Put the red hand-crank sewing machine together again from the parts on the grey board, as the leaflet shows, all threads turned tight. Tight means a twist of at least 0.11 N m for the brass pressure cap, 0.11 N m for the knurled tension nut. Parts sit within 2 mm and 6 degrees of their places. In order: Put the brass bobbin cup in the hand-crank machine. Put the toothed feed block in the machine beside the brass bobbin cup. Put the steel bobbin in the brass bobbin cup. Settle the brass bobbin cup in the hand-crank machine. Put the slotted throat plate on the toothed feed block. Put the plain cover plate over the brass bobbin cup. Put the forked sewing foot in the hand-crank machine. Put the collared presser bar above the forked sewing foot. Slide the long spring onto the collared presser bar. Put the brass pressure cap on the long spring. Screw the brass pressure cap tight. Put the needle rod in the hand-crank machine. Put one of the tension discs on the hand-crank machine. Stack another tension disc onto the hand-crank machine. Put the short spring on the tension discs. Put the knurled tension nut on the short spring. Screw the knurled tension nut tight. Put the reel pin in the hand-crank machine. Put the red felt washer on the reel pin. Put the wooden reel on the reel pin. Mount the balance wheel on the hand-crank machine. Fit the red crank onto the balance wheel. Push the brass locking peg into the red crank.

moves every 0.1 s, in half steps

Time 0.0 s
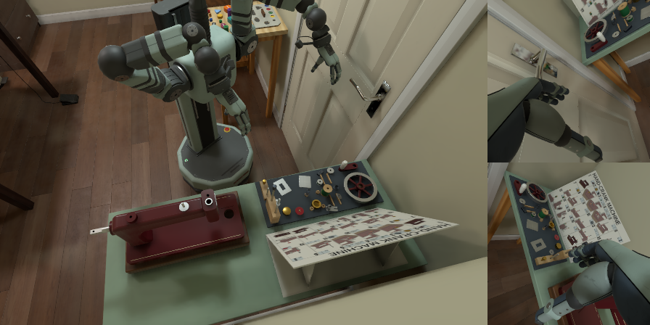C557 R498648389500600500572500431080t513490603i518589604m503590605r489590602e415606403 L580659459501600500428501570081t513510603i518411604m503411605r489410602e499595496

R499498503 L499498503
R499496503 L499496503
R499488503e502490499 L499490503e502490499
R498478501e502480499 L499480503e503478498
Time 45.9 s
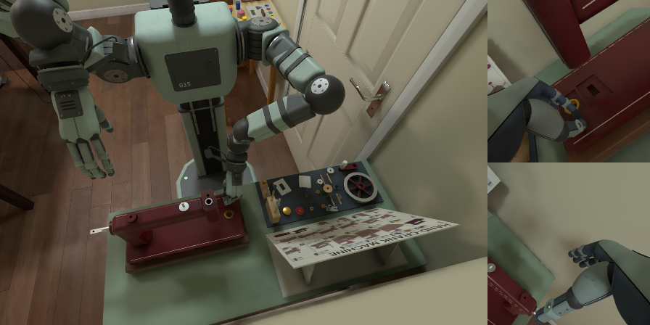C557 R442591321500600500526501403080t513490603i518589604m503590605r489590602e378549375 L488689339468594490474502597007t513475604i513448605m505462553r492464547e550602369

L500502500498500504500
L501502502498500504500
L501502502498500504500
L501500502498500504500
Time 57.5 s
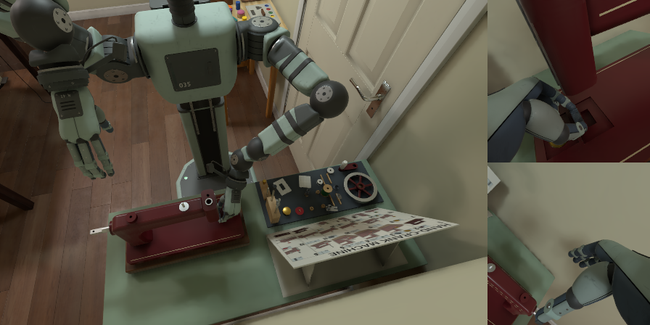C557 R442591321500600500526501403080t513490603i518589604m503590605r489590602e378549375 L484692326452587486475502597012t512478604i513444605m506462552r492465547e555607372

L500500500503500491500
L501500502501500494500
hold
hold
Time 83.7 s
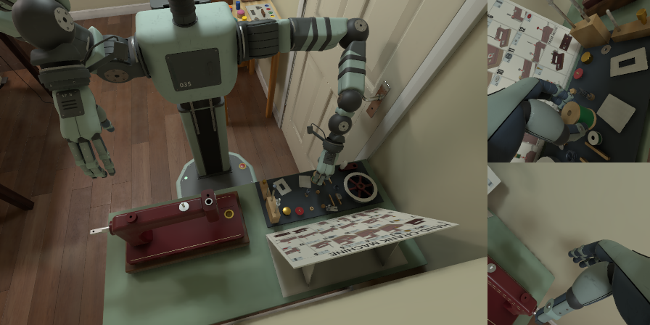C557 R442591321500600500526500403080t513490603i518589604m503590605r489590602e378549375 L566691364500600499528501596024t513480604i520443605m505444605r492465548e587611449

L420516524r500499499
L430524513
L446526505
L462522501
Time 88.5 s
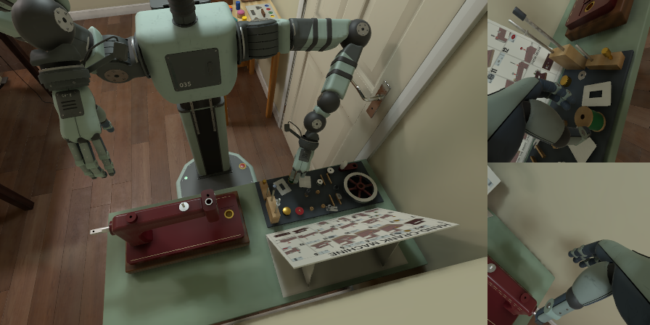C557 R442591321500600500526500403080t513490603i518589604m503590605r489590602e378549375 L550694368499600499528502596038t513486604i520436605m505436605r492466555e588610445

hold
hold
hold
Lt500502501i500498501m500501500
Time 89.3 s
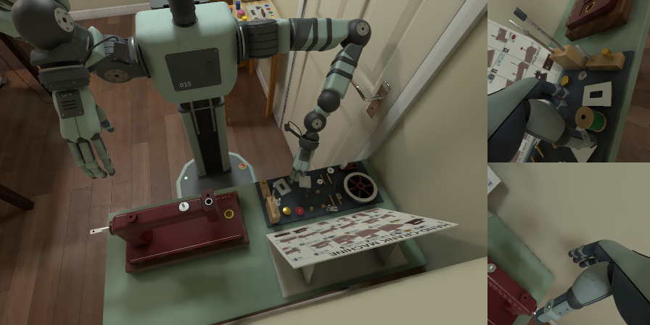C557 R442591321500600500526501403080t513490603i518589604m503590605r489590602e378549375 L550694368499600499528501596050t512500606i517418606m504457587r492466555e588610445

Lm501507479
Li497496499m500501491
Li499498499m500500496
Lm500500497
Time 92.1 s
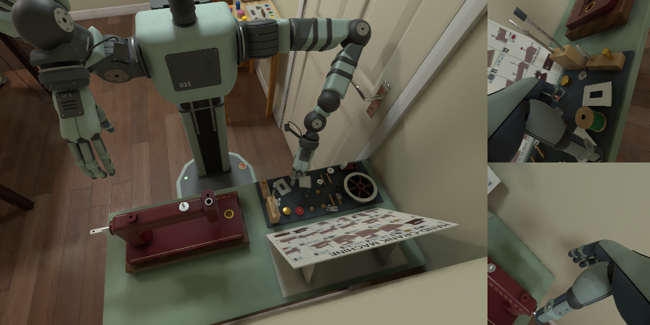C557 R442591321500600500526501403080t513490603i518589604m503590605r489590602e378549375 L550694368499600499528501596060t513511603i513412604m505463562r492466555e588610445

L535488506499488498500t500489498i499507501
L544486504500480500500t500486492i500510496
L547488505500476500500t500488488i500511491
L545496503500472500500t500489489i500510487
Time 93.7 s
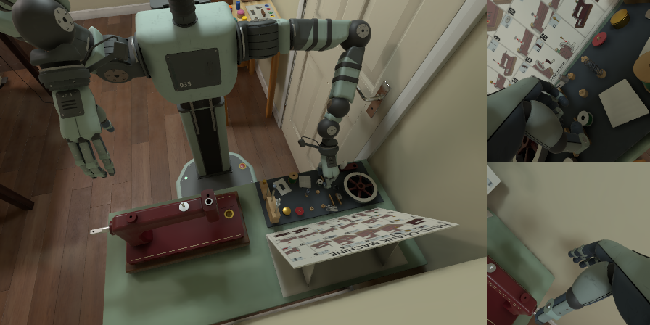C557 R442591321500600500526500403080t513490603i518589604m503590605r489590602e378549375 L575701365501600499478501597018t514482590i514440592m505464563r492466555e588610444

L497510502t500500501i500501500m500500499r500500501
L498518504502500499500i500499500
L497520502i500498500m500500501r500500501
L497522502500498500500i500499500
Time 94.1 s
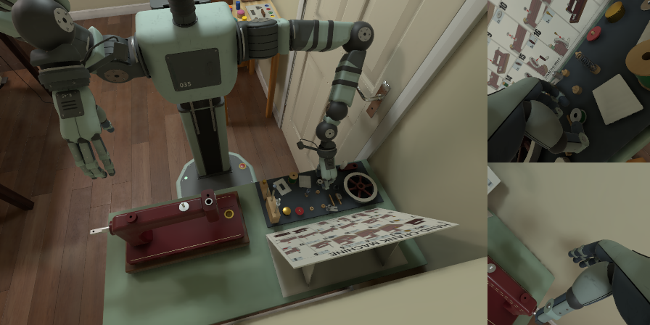C557 R442591321500600500526501403080t513490603i518589604m503590605r489590602e378549375 L575705365501600500477500597017t514482591i514440591m505464562r492466556e589609440

L498518501
L498512501
hold
hold
hold
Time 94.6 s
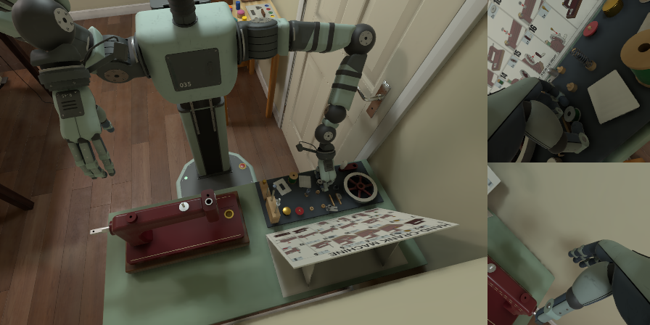C557 R442591321500600500526501403080t513490603i518589604m503590605r489590602e378549375 L575708365501600500477500597017t514482591i514440591m505463563r492466556e589609436

hold
hold
L499498503
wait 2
L497498502
hold
Lt500498500i500502500
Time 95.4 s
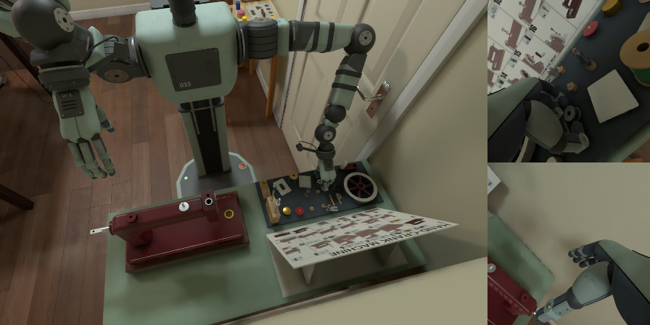C557 R442591321500600500526501403080t513490603i518589604m503590605r489590602e378549375 L575708366501600500477500597017t514482591i514440591m505463563r492466556e589609437

Lt501495500i501505500
hold
Li501505500
Lt500498500i500505500
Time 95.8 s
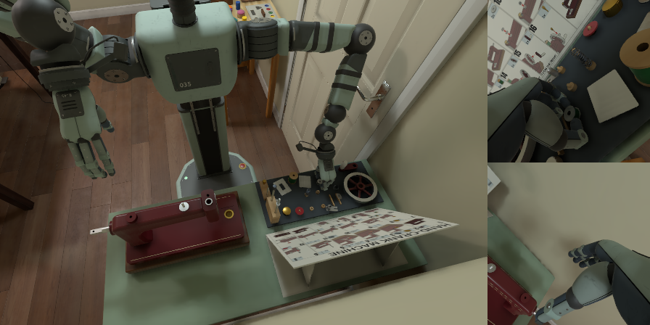C557 R442591321500600500526501403080t513490603i518589604m503590605r489590602e378549375 L575708366501600500477500597011t514477591i515445591m505463563r492466556e589609437

Lt500498500i500505500
Lt500498500i500505500
Lt500500499i500501499m500500499r500500499
Lt500498498i500503498m500500497r500500498
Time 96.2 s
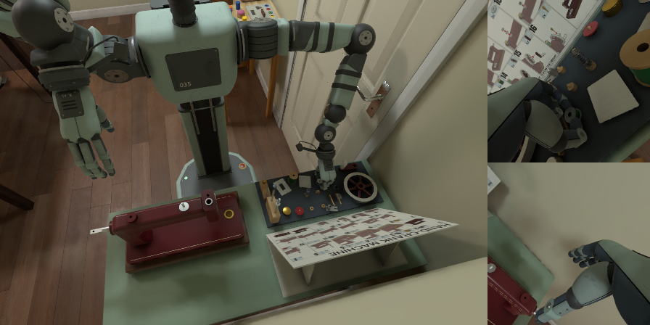C557 R442591321500600500526501403080t513490603i518589604m503590605r489590602e378549375 L575708366501600500477500597008t514477591i515448592m505464562r492466556e589609437

Lr500500497
Lt501495499i501504499m500500497
Lm500500497r500500498
Lr500500498
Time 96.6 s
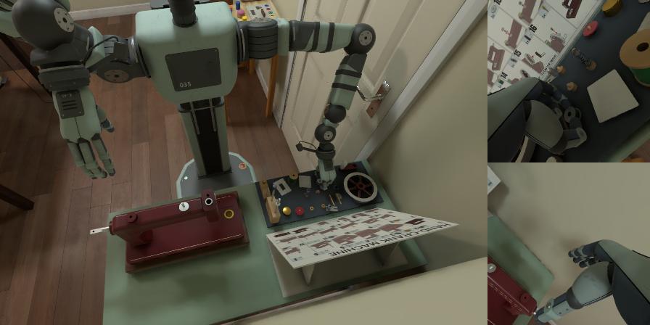C557 R442591321500600500526501403080t513490603i518589604m503590605r489590602e378549375 L575708366501600500477500597008t514476591i515448592m505463559r492466553e589609437

Li500504498m500500497r500500498
Lt500496498r500500498
hold
L498496501m500499498r500499498
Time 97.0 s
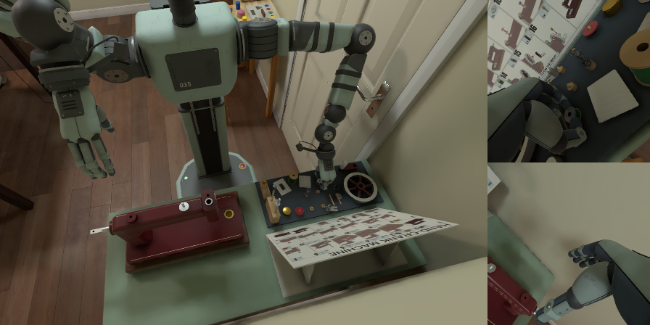C557 R442591321500600500526501403080t513490603i518589604m503590605r489590602e378549375 L575708366501600500477500597007t514476591i515448591m505463556r492466551e589609437

L498484501
L494470499
L485458496
L476446489r500499499
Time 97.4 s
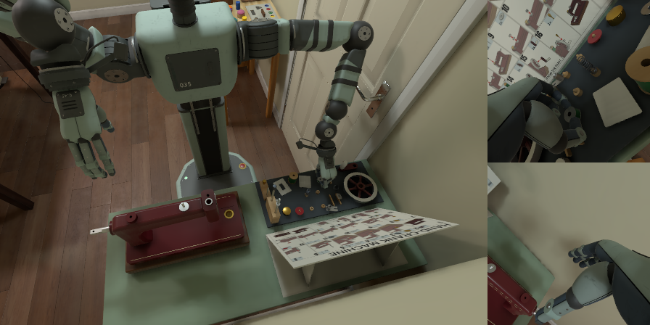C557 R442591321500600500526501403080t513490603i518589604m503590605r489590602e378549375 L574702365501600500477500597008t514476590i515448591m505462554r492465549e588609442

L463434484
L452426479
L445424474500502500500
L438424472502504499500
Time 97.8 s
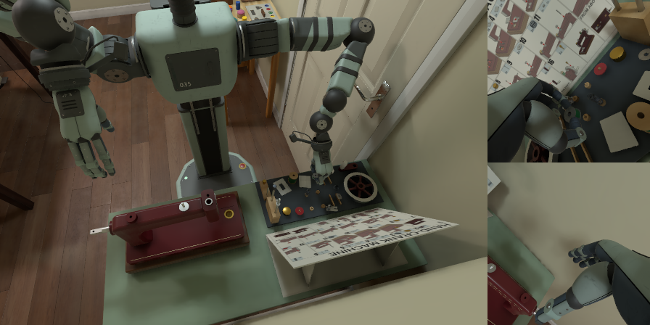C557 R442591321500600500526501403080t513490603i518589604m503590605r489590602e378549375 L564687360501600499477501597008t514476590i515448591m505462554r492465548e589606440

L433426472502506499500
L433430472500506500500
L429430473501506502500
L426434472501506502500
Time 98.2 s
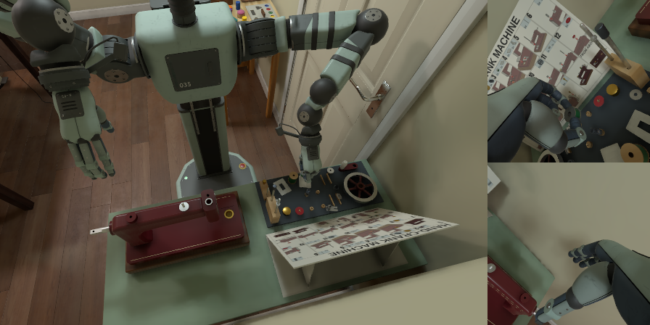C557 R442591321500600500526501403080t513490603i518589604m503590605r489590602e378549375 L549671354501600500482500598008t514476590i515448591m505462554r492464548e586590423

L422438470500506500500e458428415
L419446472500508500500e447432420
L416456474500508500500e438436421
L417472476500506500500
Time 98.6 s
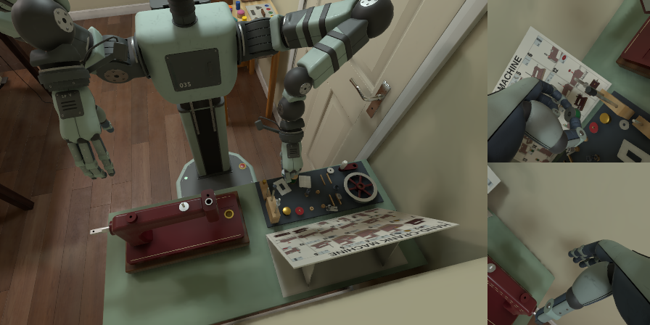C557 R442591321500600500526501403080t513490603i518589604m503590605r489590602e378549375 L532659347501600500487500599008t514476590i515448591m505462554r492464548e574574405

L419494479501506502500
L423514482501506502500
L426538479498504501500
L428558478498504501500
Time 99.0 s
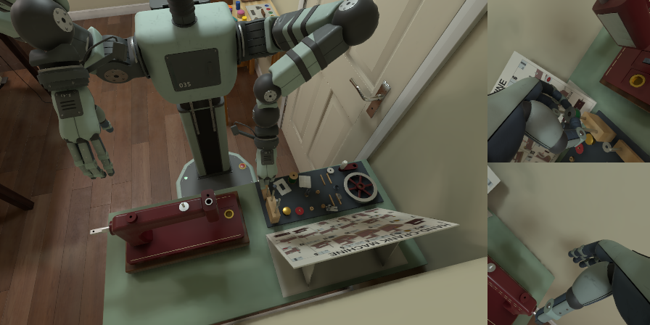C557 R442591321500600500526500403080t513490603i518589604m503590605r489590602e378549375 L515662342501600500491500600008t514476590i515448591m505462554r492464548e558570387

L434568477
L439574473500502500500e440560427
L445576472
L451574473
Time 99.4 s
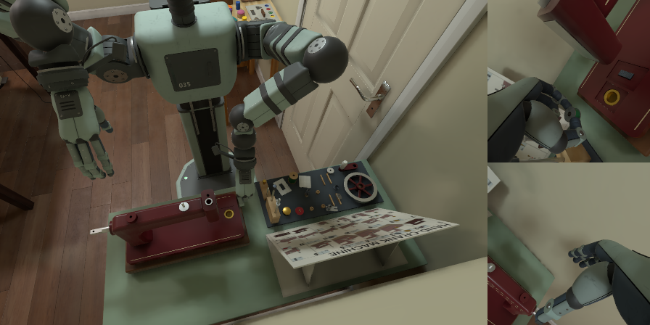C557 R442591320500600500526501403080t513490603i518589604m503590605r489590602e378549375 L501678335501600501493500600008t514476590i515448591m505462554r492464548e544582371

L457566476498500501500
L465554480
L474542483
L482530488
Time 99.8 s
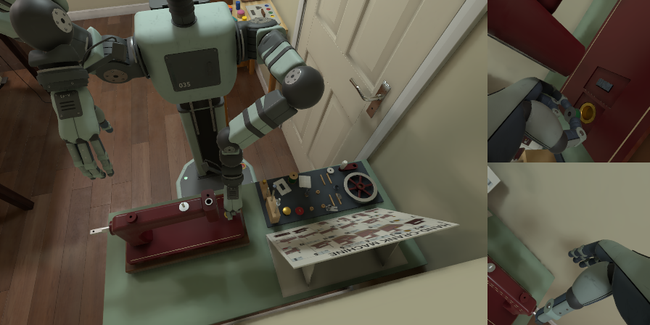C557 R442591320500600500526501403080t513490603i518589604m503590605r489590602e378549375 L493691330501600500493500600008t514476590i515448591m505462554r492464548e534593364

L491516494
hold
hold
hold
hold
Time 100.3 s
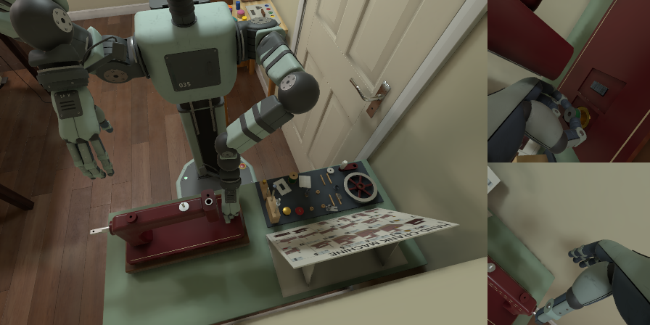C557 R442591321500600500526501403080t513490603i518589604m503590605r489590602e378549375 L491693329501600500493500600008t514476590i515448591m505462554r492464548e533595363

hold
L502500503
hold
L502498503
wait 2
L501500502
L501504502
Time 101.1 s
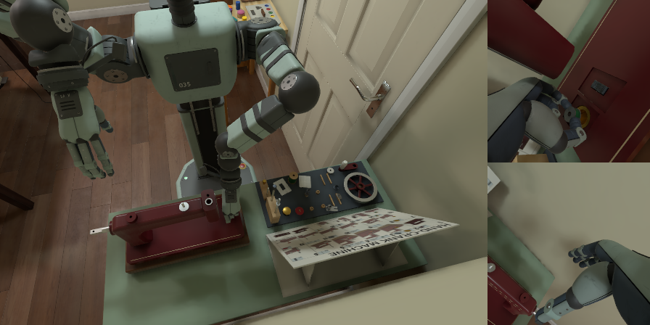C557 R442591321500600501526501403080t513490603i518589604m503590605r489590602e378549375 L492694329501600500493500600008t514476590i515448591m505462554r492464548e533595364

L501508502
L501508502498500501500
L501508502
L501508502
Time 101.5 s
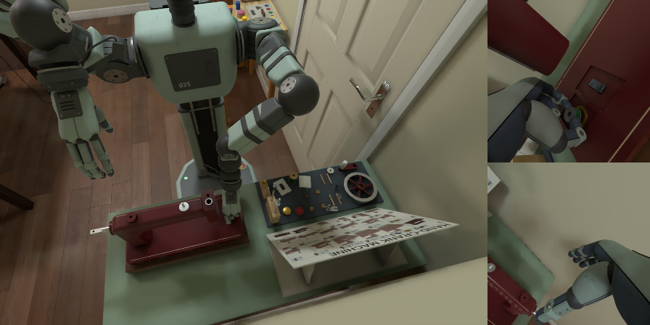C557 R442591320500600501526501403080t513490603i518589604m503590605r489590602e378549375 L492696329500600499493501600008t514476590i515448591m505462554r492464548e533596363

L501506502
L501504502
L501504502
hold
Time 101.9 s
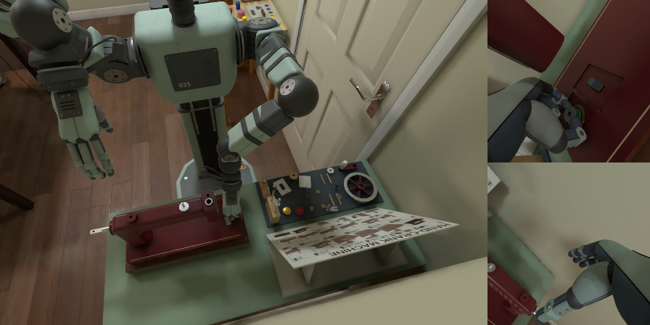C557 R442591321500600500526501403080t513490603i518589604m503590605r489590602e378549375 L492697328500600499493501600008t514476590i515448591m505462554r492464548e533597363

L502504503
hold
L501498502
hold
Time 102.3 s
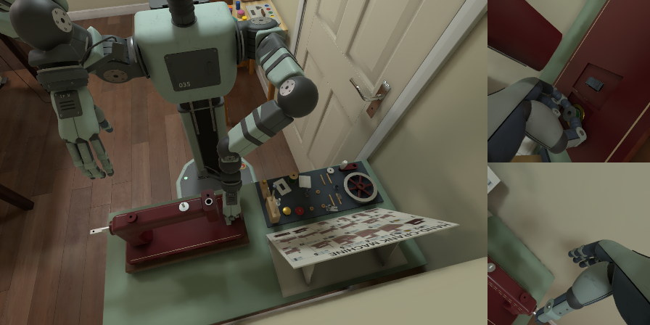C557 R442591321500600500526500403080t513490603i518589604m503590605r489590602e378549375 L492697328500600499493501600008t514475590i515448591m505462554r492464548e533598363

hold
hold
hold
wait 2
L501500504
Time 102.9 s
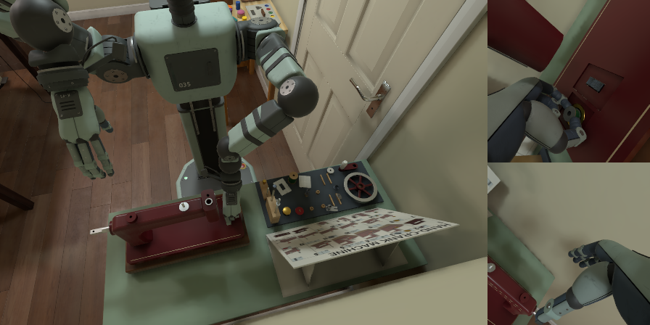C557 R442591321500600501526501403080t513490603i518589604m503590605r489590602e378549375 L492697328500600499493501600008t514475590i515448591m505462554r492464548e533597363

hold
L499500506
hold
L499500503
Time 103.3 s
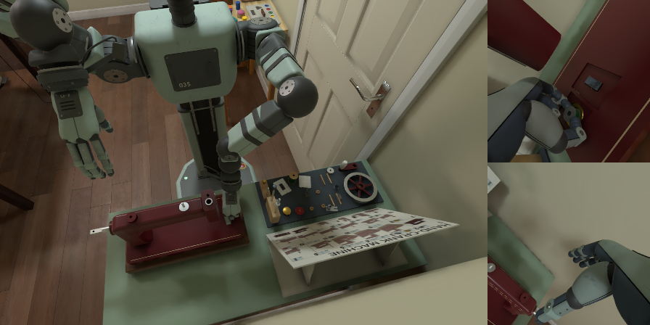C557 R442591321500600500526501403080t513490603i518589604m503590605r489590602e378549375 L491697329500600499493501600008t514475590i515448591m505462554r492464548e533598363

L500500500
hold
L502500499
L503500501t500498500i501505498
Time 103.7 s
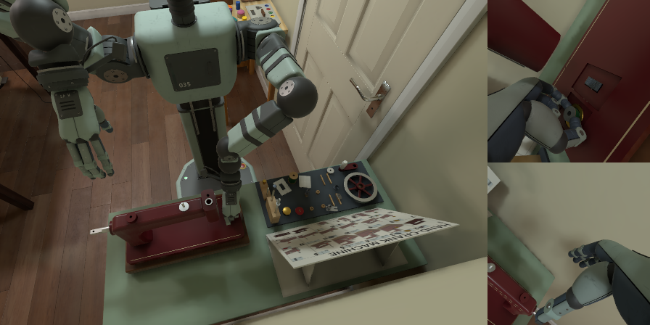C557 R442591321500600500526501403080t513490603i518589604m503590605r489590602e378549375 L491697328500600499493501600008t514475590i515448591m505462554r492464548e533598363

L504500502
L505502504
L503500505
L502500506
